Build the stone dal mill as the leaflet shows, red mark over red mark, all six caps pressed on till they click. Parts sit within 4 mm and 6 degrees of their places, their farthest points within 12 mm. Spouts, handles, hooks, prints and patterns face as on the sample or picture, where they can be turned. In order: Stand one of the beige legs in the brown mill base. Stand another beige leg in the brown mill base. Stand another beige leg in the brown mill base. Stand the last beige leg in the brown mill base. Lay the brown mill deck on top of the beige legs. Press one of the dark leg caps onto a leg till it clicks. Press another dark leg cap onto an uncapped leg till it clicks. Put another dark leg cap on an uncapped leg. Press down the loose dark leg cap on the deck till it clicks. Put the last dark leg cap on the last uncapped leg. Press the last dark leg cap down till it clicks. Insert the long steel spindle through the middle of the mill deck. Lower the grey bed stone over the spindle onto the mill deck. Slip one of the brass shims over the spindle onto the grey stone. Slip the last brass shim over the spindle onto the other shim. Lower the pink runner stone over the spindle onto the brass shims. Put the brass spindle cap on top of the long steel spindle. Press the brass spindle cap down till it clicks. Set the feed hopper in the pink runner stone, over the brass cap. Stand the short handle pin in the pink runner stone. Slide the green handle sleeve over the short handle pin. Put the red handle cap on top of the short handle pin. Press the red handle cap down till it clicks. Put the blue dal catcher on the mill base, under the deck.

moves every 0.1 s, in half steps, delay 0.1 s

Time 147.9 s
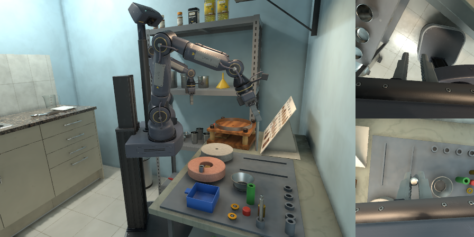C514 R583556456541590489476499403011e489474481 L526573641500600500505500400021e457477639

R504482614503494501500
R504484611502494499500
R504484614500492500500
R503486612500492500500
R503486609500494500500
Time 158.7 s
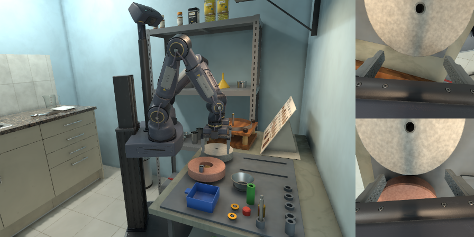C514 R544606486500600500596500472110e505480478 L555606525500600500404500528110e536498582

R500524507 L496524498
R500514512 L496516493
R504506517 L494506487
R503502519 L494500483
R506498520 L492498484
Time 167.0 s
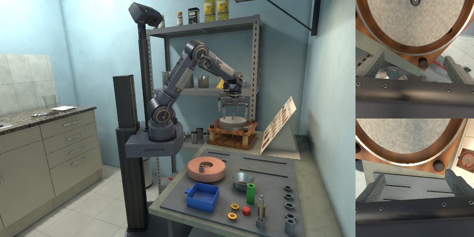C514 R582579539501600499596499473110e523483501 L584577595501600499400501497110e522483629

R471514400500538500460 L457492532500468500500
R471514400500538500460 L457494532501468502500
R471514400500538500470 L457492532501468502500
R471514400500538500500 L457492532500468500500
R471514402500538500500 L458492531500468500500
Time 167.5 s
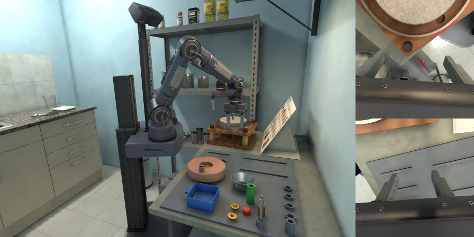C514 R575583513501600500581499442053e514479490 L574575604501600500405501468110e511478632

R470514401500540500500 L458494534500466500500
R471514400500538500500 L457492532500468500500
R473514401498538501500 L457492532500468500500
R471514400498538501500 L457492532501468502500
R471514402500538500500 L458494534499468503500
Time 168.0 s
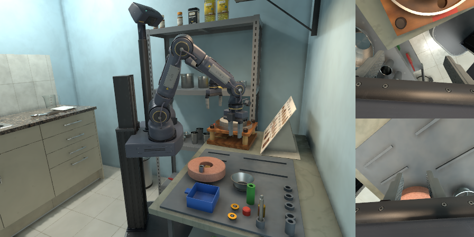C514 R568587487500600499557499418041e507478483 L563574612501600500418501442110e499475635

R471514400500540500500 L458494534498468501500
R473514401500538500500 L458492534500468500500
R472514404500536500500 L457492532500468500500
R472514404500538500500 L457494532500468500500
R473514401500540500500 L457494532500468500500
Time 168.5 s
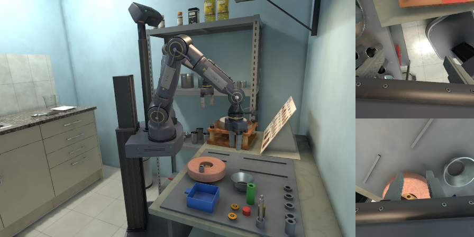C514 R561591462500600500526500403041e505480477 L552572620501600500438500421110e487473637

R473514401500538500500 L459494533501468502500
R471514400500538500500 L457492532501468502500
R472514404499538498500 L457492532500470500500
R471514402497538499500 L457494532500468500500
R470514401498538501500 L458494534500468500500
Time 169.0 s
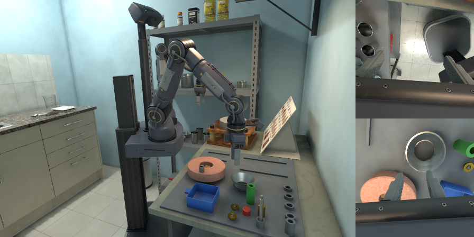C514 R555595436500600500491500400041e507484470 L542571629501600500463500407110e474473638

R473514401500538500500 L458494534500468500500
R474514403500538500500 L458494534500468500500
R473516406500536500500 L457496532501468502500
R477524420499532498500 L459502533501470502500
R481530436499526498500 L463510528500474500500
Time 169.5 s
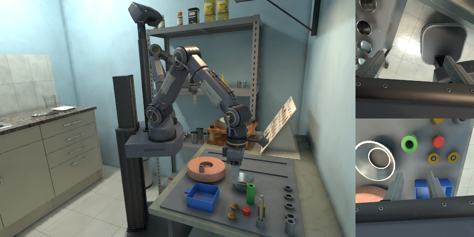C514 R548599411499600501459500409041e511493461 L531570637501600500492500400110e462474636

R488530463 L475514521500482500500
R495524484500506500500 L488514510500492500500
R499512498 L496510505
hold
hold
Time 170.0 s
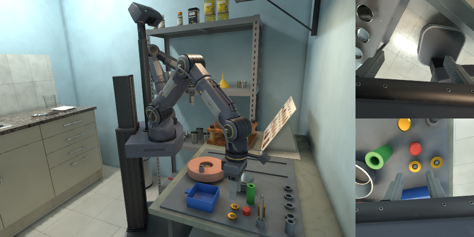C514 R545606401500600501447501415041e514499455 L526573641500600500505500400110e458474635

hold
R498506501
R498516501
R498530501497500499500
R498540501
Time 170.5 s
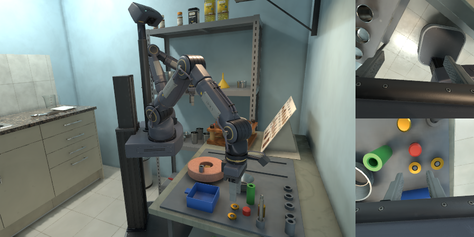C514 R545608401500600500447500415041e514500454 L526573641500600500505500400110e459474635

R498540501
R498536501
R498524501
R498516501
R498508501
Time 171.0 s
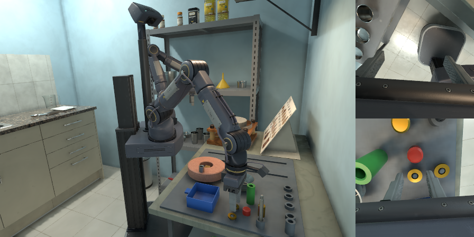C514 R545618401500600499447499415041e517505452 L526573641500600500505500400110e459474635

hold
hold
R498496501500500500460
hold
hold
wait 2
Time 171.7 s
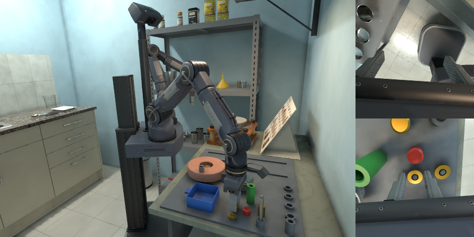C514 R545618401500600499447499415027e517506452 L526573641500600500505500400110e459474635

hold
hold
R498488501
R498476501
R500454507
R502438518500498500500
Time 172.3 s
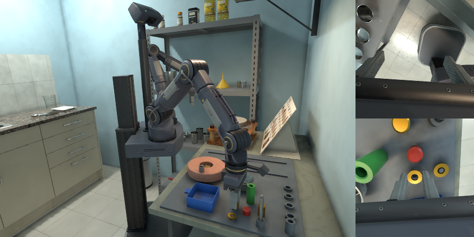C514 R545615401500600499447499415027e517504452 L526573641500600500505500400110e459474635

R508432542500496500500
R514434567500494500500
R519444590500492500500
R523454599500490500500
R525460605500490500500
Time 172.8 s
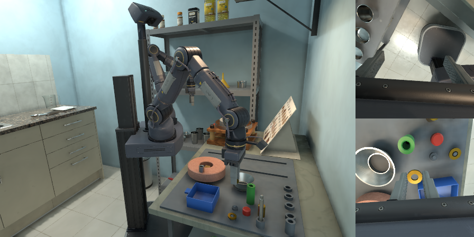C514 R549600416500600499452499413027e512492462 L526573641500600500505500400110e459474635

R525462605501490502500
R525464605503490501500
R522468602503492501500
R523470606502490499500
R523470604500490500500
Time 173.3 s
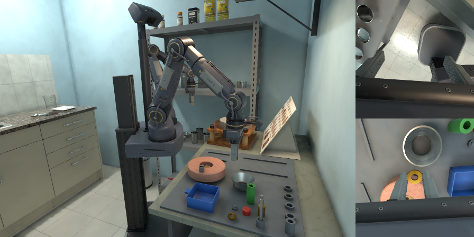C514 R556591443500600500459500409027e506481474 L526573641500600500505500400110e459474635

R525470603500490500500
R526472607500490500500
R524474608500490500500
R523476606501492502500
R525476603502492499500
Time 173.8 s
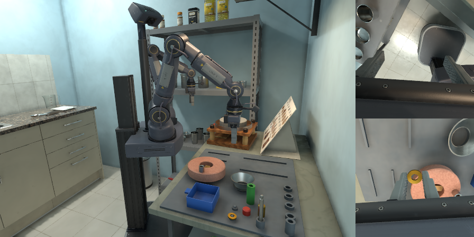C514 R562584470500600499467499405027e502477482 L526573641500600500505500400110e459474635

R526476607502490499500e507494533
R525478605502490499500
R526478607500490500500
R523478604500490500500
R525478605500490500500
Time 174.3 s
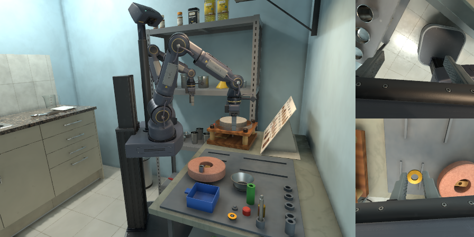C514 R569578497500600499475499403027e504475490 L526573641500600500505500400110e458475635

R524478608503490501500
R526478607503490501500
R525478605502490499500
R525478605500490500500
R525478605500490500500
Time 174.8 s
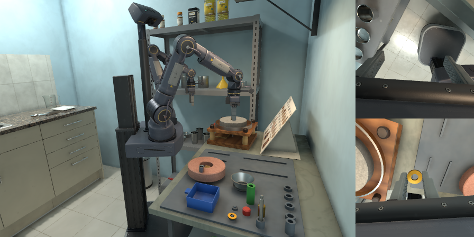C514 R576573525500600500484500401027e511476500 L526573641500600500505500400110e458475635

R525480603500492500500
R526478607502490499500
R525476605502490499500
R523476604502490499500
R523478599500492500500
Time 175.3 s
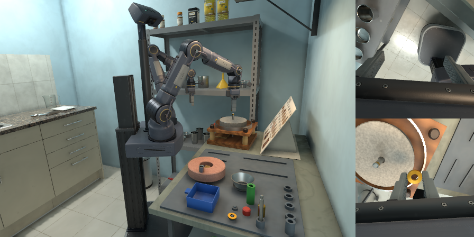C514 R583567553500600500493500400027e519480514 L526573642500600500505500400110e458475635

R519486585500492500500
R515494569502494499500
R510506541502496499500
R504512521
R500510504
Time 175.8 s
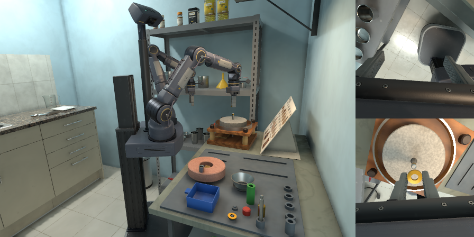C514 R587566571500600500498500400027e525487527 L526573642500600500505500400110e458475635

R497504499
hold
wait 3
R500498496
R498498494
hold
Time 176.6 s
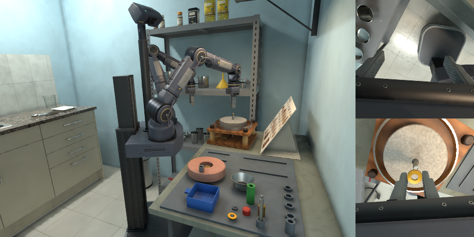C514 R588567571500600500498500400027e526487528 L526573642500600500505500400110e458475635

hold
hold
R499508498
R499516498
R499528498499500498500
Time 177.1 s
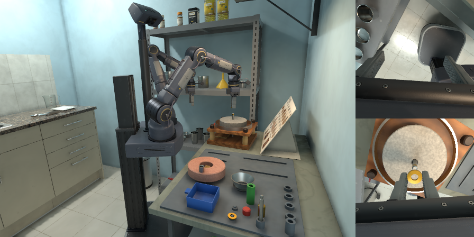C514 R588569571500600500498500400027e526487527 L526573642500600500505500400110e458475635

R499530498
R497526499501500497500
R496520498
R496514498
R498514497
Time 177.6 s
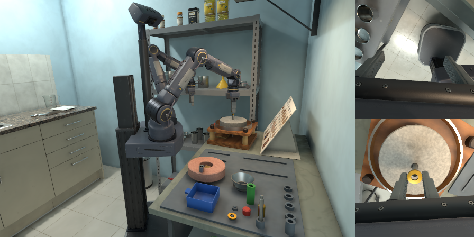C514 R588575571501600500498500400027e527489528 L526573642500600500505500400110e458475635

R499514498
R499518498
R499526498
R498536497
R498534497
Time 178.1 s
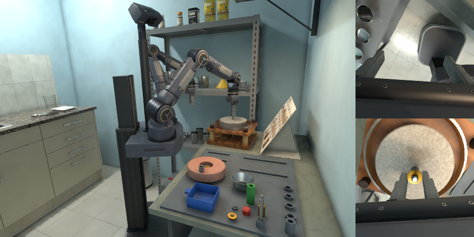C514 R588581571501600500498500400027e528490529 L526573642500600500505500400110e458475635

R498528497
R499518498
R499512498
R499506498
hold
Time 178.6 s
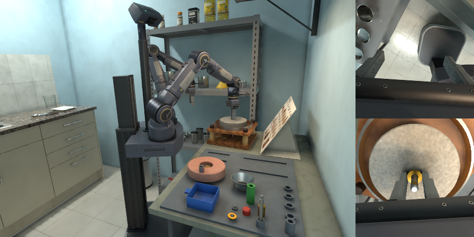C514 R588587571501600500498500400027e530492530 L526573642500600500505500400110e458475635

hold
R496498498500500500513
hold
hold
R499498498
hold
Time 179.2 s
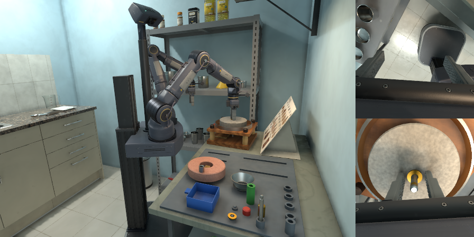C514 R588587571501600500498500400040e530492530 L526573642500600500505500400110e458475635

hold
hold
R499488498
R499474498
R497450499
R498432497
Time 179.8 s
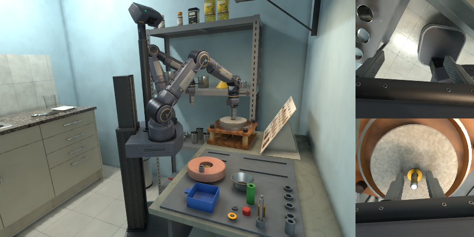C514 R588584571501600500498500400040e530491530 L526573642500600500505500400110e458475635

R495420484
R488426467500502500506
R482450438500504500500
R475474412500508500500
R471496391500510500500
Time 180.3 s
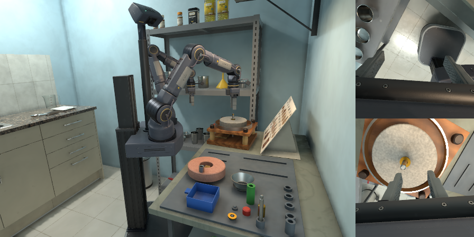C514 R585568562501600500496500400046e523484523 L526573642500600500505500400110e458475635

R469506389500510500500
R468512387500508500500
R468512387498508501500
R469514389499510503500
R468516390501510502500
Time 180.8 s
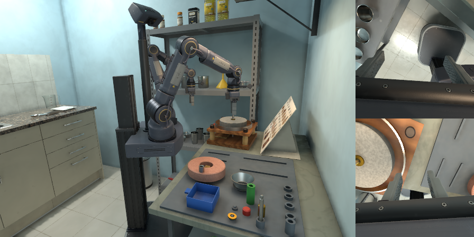C514 R578570534501600500488500401046e513477506 L526573641500600500505500400110e458475635

R467518386500510500500
R468518390500508500500
R469518392498510501500
R469520389500510500500
R469522389500510500500
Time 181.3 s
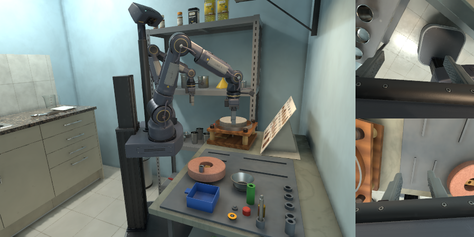C514 R570575505500600500479500402046e505475493 L526573641500600500505500400110e458475635

R469524389500508500500
R468524390498508501500
R470524393497510499500
R471524391499510498500
R469524392500510500500
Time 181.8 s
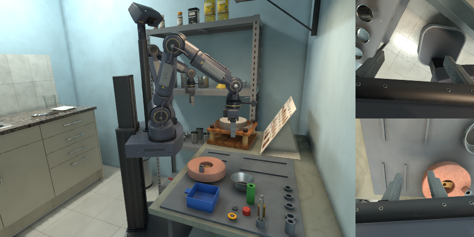C514 R563581477501600500471500404046e500475485 L526573641500600500505500400110e458475635

R469526389500508500500
R469526392498508501500
R471526391498510501500
R469526392500510500500
R470526393500508500500
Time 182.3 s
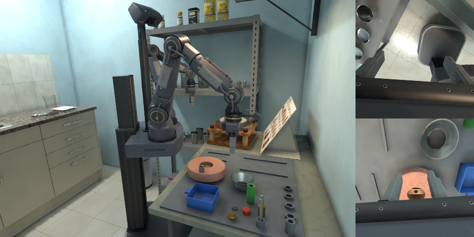C514 R555588448500600500463500407046e502478478 L526573641500600500505500400110e458475635

R471526391499510498500
R470526393499510498500
R470524393500510500500
R469524392498508501500
R471524391498508501500
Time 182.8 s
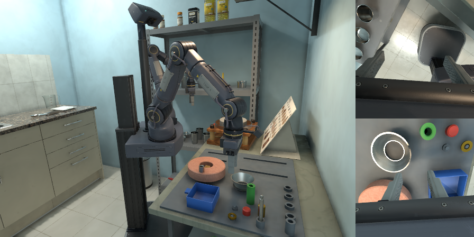C514 R548595420500600501456501410046e508486468 L526573641500600500505500400110e458475635

R470524393499510498500
R471524395499510498500
R473526406500508500500
R479526426498506501500
R486526456
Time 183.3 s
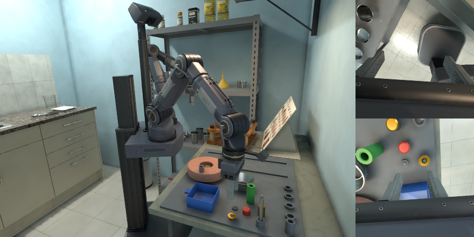C514 R541602394500600501449501414046e512499454 L526573641500600500505500400110e458475635

R492522479
hold
R497502499
hold
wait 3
R499496506
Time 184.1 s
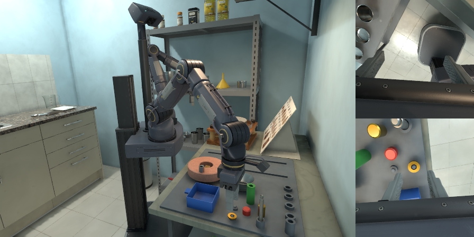C514 R540606390500600500449500414046e513504450 L526573641500600500505500400110e458475635

hold
hold
hold
R498506501
R498516501
R500532500502502499500
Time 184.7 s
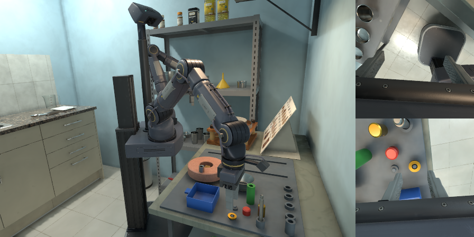C514 R540606390500600500449500414046e513504450 L526573641500600500505500400110e458475635

R500540500
R500542500
R501536502
R499526503
R498516501
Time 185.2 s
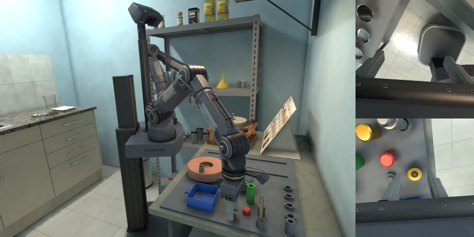C514 R540616390500600501448501415046e515510447 L526573641500600500505500400110e458475635

R498506501
R498502501
R498498501
R498498501499500498460
R498496501499500498460e507500503
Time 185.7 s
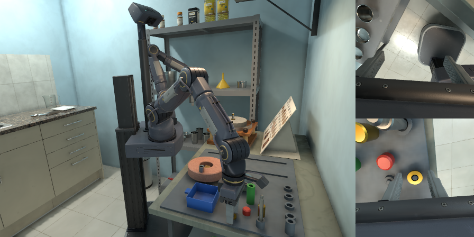C514 R540619390500600501448501415046e515511446 L526573641500600500505500400110e458475635

R498496501500500500460
hold
R498498501500500500470
hold
hold
R498490501
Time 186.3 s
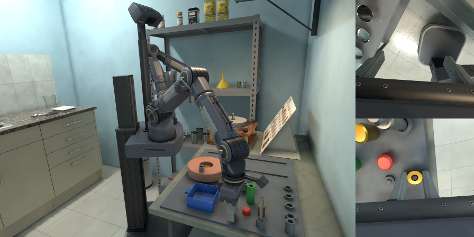C514 R540618390500600500448501415027e516511447 L526573641500600500505500400110e458475635

R498476504
R501456513
R504440526500498500500
R512436552500496500500
R518440576500492500500
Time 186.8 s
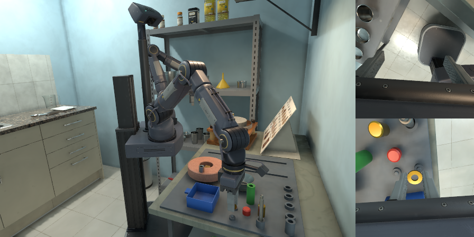C514 R541609393501600500449500414027e515506450 L526573641500600500505500400110e458475635

R524450594500492500500
R524456601500492500500
R523464604501492502500
R525466603501490502500
R525466603501490502500
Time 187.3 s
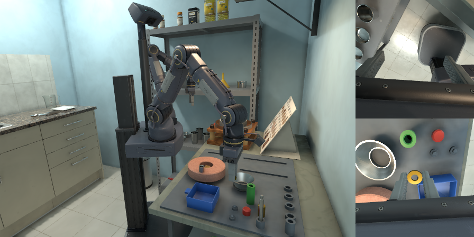C514 R547598417500600500455500411027e511490464 L526573641500600500505500400110e458475635

R523466604500492500500
R525470605502492499500
R526472604502492499500
R526472604500490500500
R525472603500490500500
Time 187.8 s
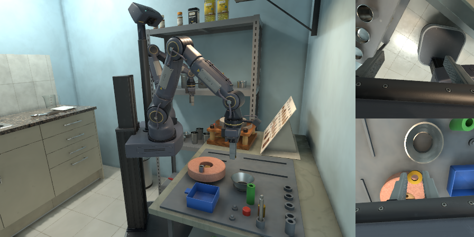C514 R554590444500600500462500408027e505480476 L526573641500600500505500400110e458475635

R526474604501492502500
R525474603501492502500
R526476607500490500500
R525476605502490499500
R526476607502492499500
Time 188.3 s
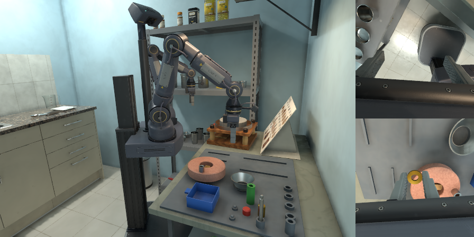C514 R561584471500600500470500405027e501476483 L526573641500600500505500400110e458475635

R526478604500492500500
R527478606500490500500
R525478603500490500500
R525478603502492499500
R526480604502492499500
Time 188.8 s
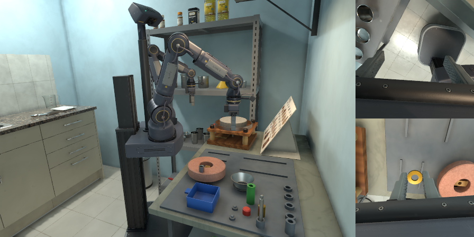C514 R568578498500600499477499403027e503475490 L526573641500600500505500400110e458475635

R526480604500492500500
R525480603500490500500
R525478605502490499500
R525478605502492499500e528508555
R527478606500492500500
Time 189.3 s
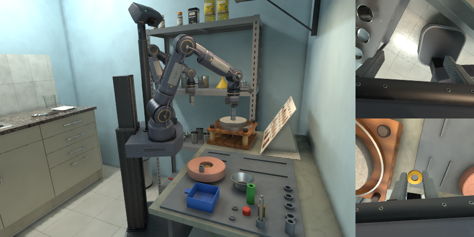C514 R576573526500600500485500401027e510476500 L526573641500600500505500400110e458475635

R526478604500490500500
R525478603502490499500
R524476601502492499500
R523476604500492500500
R526478600500492500500
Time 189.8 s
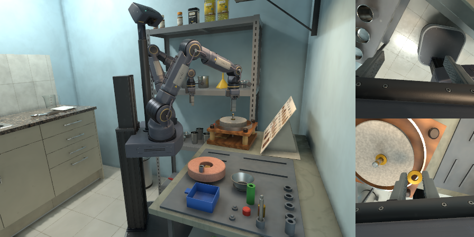C514 R583567553500600500493500400027e518480515 L526573641500600500505500400110e458475635

R521486584502492499500
R517496567502494499500
R510506541
R504512521500498500500
R500510504
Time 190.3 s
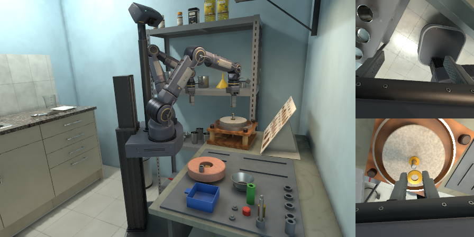C514 R588566571500600500498500400027e524487528 L526573642500600500505500400110e458475635

hold
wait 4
R498498497
R497498495
hold
hold
